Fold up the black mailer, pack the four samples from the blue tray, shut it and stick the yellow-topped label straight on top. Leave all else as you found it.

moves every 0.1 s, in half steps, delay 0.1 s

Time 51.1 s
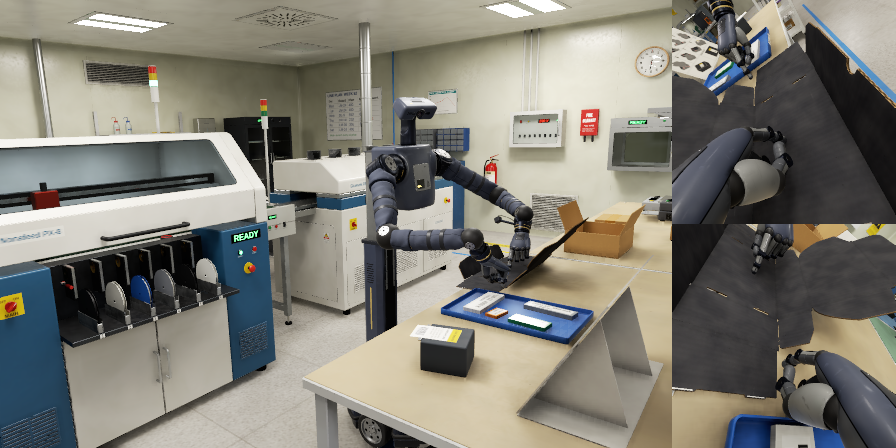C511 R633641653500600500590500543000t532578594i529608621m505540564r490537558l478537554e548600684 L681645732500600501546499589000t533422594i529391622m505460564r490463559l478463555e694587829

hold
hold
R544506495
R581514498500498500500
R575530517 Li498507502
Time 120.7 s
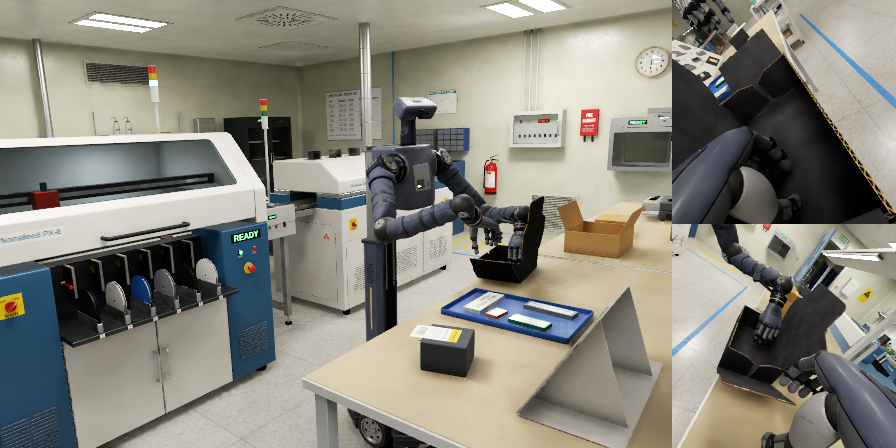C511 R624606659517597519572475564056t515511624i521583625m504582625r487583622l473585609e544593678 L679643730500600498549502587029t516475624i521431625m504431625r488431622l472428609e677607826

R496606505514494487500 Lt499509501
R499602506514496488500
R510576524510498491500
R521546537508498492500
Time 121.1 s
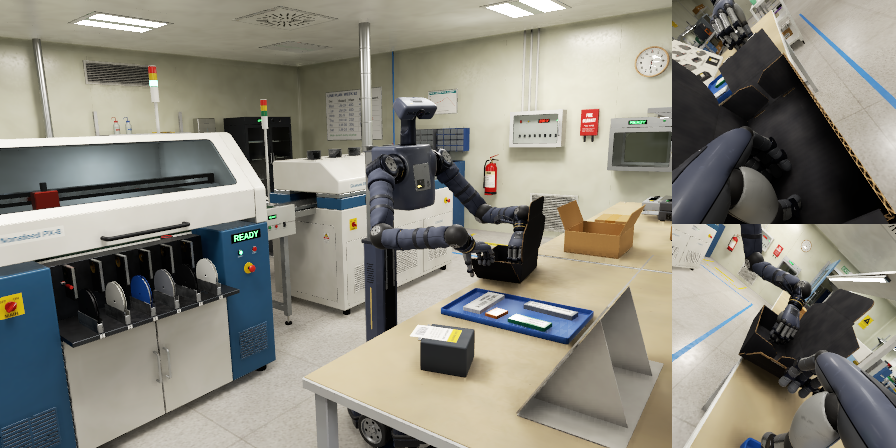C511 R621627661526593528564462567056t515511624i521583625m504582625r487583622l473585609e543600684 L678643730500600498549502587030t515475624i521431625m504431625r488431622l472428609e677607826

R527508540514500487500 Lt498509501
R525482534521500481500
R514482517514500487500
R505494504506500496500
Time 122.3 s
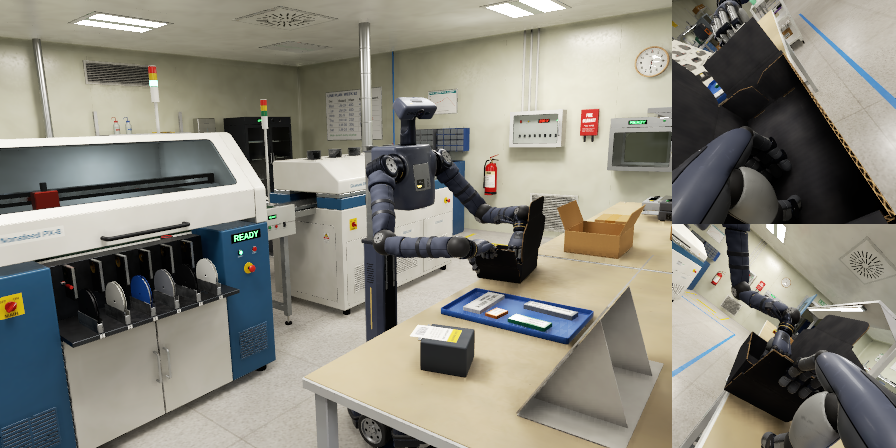C511 R630623675538581544553442562056t515511625i521583625m504582625r487583622l473585609e547607690 L678643730500600498549502587030t515475624i521431625m504431625r488431622l472428609e677607826

R548478536500488500500
R545484537500492500500m499501500
R543488538500494500500
R539496536500496500500
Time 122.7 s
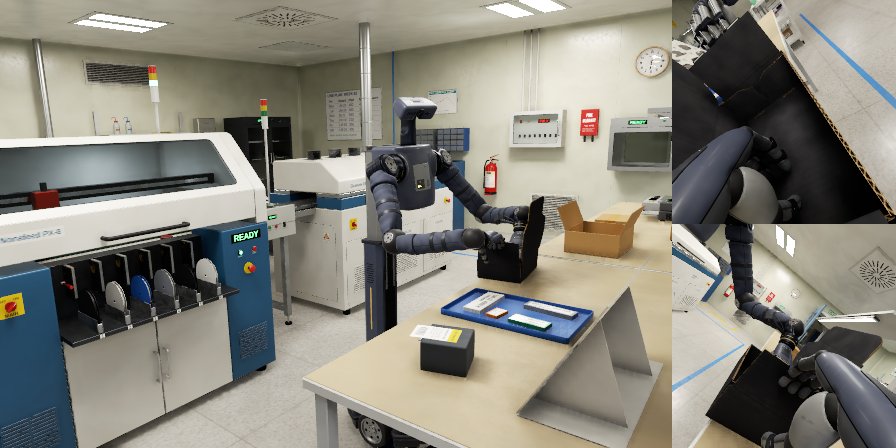C511 R640618684534581548547441566056t515511624i521583625m504582625r487583622l473585609e555606690 L678643730500600498549502587030t515475624i521431625m504431625r488431622l472428609e677607826

R535502536
R531510535m500501500
R527516533499500502500
R524522530497500503500i500501500 Lt498507501
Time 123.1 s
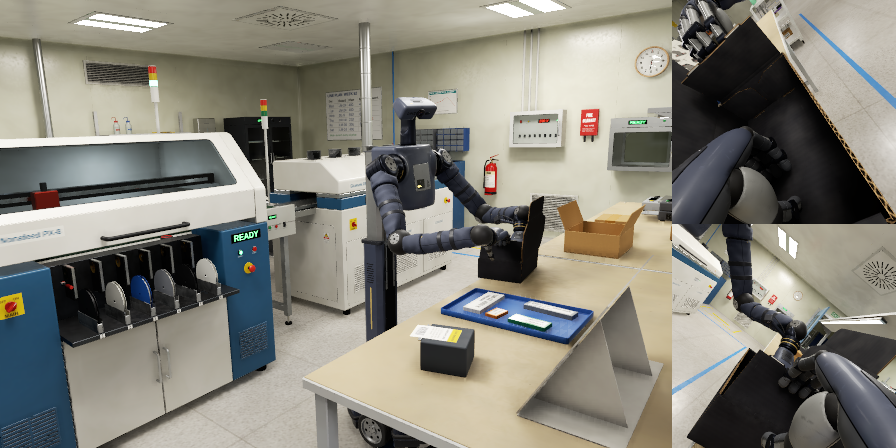C511 R647618691533581548546441567056t515511624i521582625m504582625r487583622l473585609e560608693 L678643730500600498549502587032t515477624i521431625m504431625r488431622l472428609e677607826

R521528526497500503500 Lt499505501
R518532523494500504500 Lt499503501
R516532520491500505500m501499500
R513526514485500511500 Lt500502501
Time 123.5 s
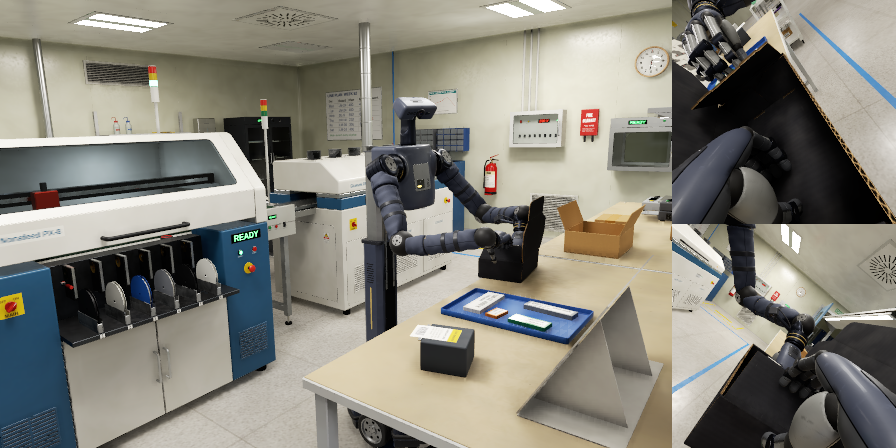C511 R651623697532583546547444568057t515511624i521582625m504583625r487583622l473585609e562610696 L679643730500600498549501587033t514479625i521431625m504431625r488431622l472428609e677607826

R509522510476500516500
R506520507472500519500 Lt500501500
R507522505472500521500
R507522505472500521500 Lt500501500
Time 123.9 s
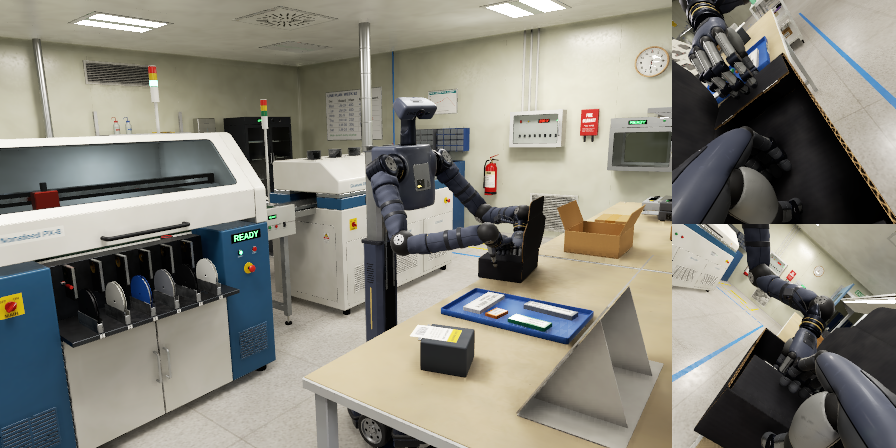C511 R652628700523592532552461576056t515511624i521582625m504582625r487583622l473585609e563609695 L679643730500600499549501587033t514478625i521431625m504431625r488431622l472428609e677607826

R507522505472500521500
R507526505472500521500 Lt500500501
R507524505473500517500m499500501
R505516504485500511500 L501514503
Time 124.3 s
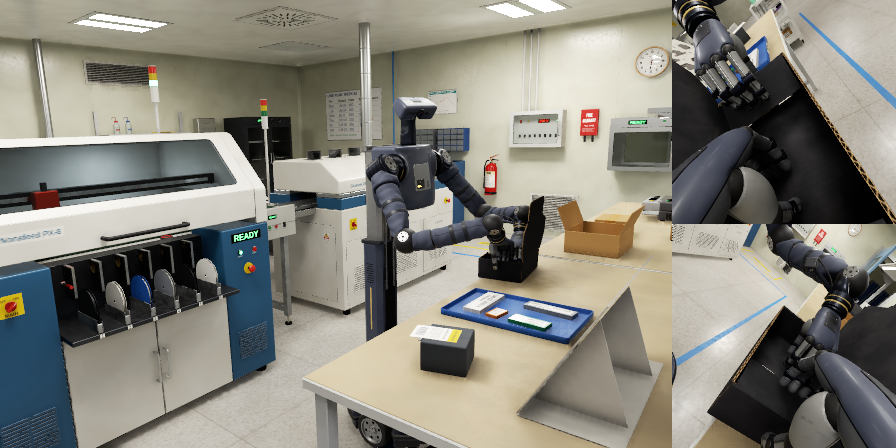C511 R653633700508599511556486582056t515511624i521582625m505583625r487583622l473585609e565606693 L679643730500600499549501587032t514478625i521431625m504431625r488431622l472428609e677607826

R503508499 Lt500499500
Rm500499500
hold
Rt500504500i500496500r500496500l500495500
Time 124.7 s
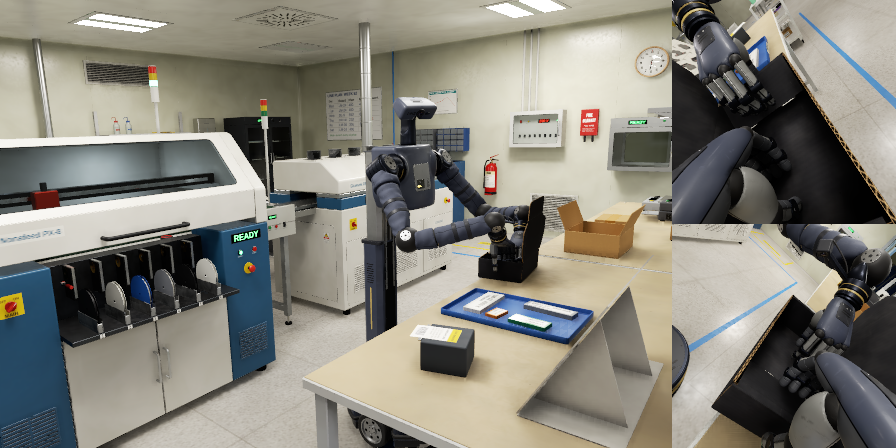C511 R653635700503600505556494582057t515511624i521583625m504583626r487583622l473585609e567606692 L679643730500600499549501587031t515477625i521431625m504431625r488431622l472428609e677607826

R503504499t500512500i500499500r500488500l500487500
R504508500t500512500m500499500r500488500 Lt501499500
R503514497t501504499i500496500m500498499r500499500l500501500
R502518496t501505499m500498499l500505500
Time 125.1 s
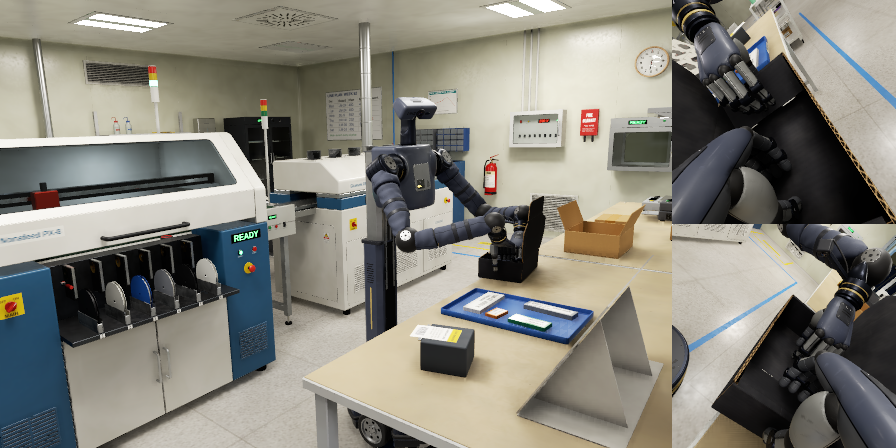C511 R653635700503600505556494582051t515516625i521582625m504582626r487576622l472573609e567606693 L679643730500600499549501587031t515477625i521431625m504431625r488431622l472428609e677607826

R500520496t501508499i500493500m500496500r500498499l500502500
R498518495m500496500r500498499 Lt501498500
R498516495t500508499i500495500m500496500r500498500l500497500
R498514495t500509498i500494499m500496499l500497500
